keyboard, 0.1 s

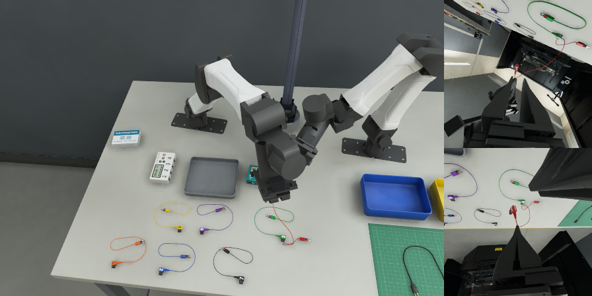R 76 756 447, 12 94 -32, 98 -5 21, 0. L 112 787 511, -57 19 -80, 81 26 -52, 21. Camera 919, -5 78 62, 100 6 0

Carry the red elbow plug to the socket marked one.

L> a6 f1 s8 i1 x1
